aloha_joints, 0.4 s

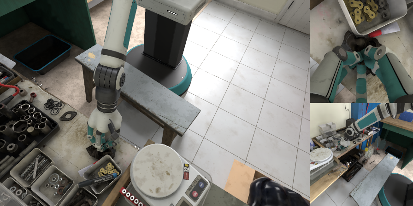R joints -17 58 72 0 21 108, 806 235 658, 47 15 -87, 3 -99 -15, 3, tips 0 -7 142, 10 -5 144, 7 8 144, -6 9 144, -9 -5 144. Torso joints 481. Camera 924 451 1259, -51 -22 -83, -52 85 9
[-0.305, 1.005, 1.251, -0.006, 0.367, 1.893, 0.02, 0.000, -0.007, 0.142, 0.010, -0.005, 0.144, 0.007, 0.008, 0.144, -0.006, 0.009, 0.144, -0.009, -0.005, 0.144, 0.481]

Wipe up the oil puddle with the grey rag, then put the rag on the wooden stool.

[-0.313, 1.005, 1.250, 0.000, 0.367, 1.884, 0.14, 0.000, 0.012, 0.127, -0.021, 0.007, 0.116, -0.014, -0.019, 0.115, 0.013, -0.019, 0.116, 0.022, 0.008, 0.115, 0.481]
